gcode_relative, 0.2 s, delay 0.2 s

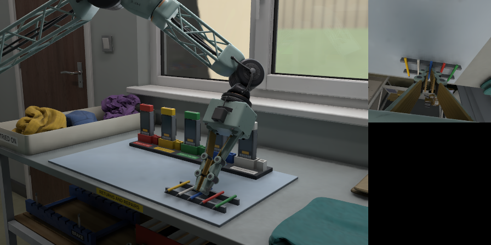R 372 -802 44, -58 0 -82, 0 -100 0, 6. Base. Camera -414 -1410 439, 74 64 -22, 65 -76 0

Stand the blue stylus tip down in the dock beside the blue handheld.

G91 G1 X25.2 Y10.3 Z17.4 A0.1 B-7.8 C0.1 S0.3
